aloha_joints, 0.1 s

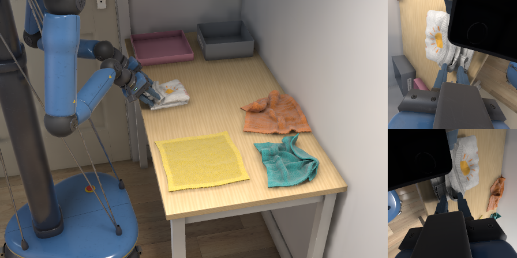R joints -50 -25 123 -31 -69 -35, 360 -50 43, 67 5 -74, 74 -5 67, 26. L joints -45 -27 124 -27 -65 -43, 363 63 43, 67 -8 -74, -74 0 -67, 26. Torso joints 659. Base. Camera -22 -1614 1093, 26 76 -60, 94 -33 0
[-0.784, -0.466, 2.171, -0.471, -1.129, -0.742, 0.27, -0.871, -0.429, 2.149, -0.542, -1.210, -0.610, 0.28, 0.659, 0.000, 0.000, 0.000]

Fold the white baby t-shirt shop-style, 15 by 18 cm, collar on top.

[-0.797, -0.490, 2.216, -0.437, -1.165, -0.749, 0.27, -0.894, -0.445, 2.192, -0.512, -1.254, -0.609, 0.28, 0.659, 0.000, 0.000, 0.000]
